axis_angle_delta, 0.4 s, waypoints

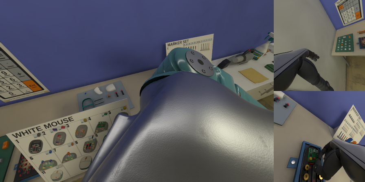R 39 -430 837, 0 0 -100, 21 -98 0, 0, tips 18 35 106, 19 54 107, 7 44 67. L 399 460 1239, 0 0 -100, -100 0 0, 96, tips 15 12 123, 21 -106 124, 4 -106 125. Base. Head -69 51. Camera 66 -70 1455, 23 -59 -78, -93 -36 0

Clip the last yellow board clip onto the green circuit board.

right position: 0.0 0.1 -1.2; rotation: 0.84 0.52 0.14 0.2; gripper: 0.0; thumb: 0.1 0.7 -0.3; index: 0.1 -0.6 -0.3; middle: 0.0 0.1 -0.4
left position: 0.0 0.0 0.0
base: 0.0 0.0 0.0
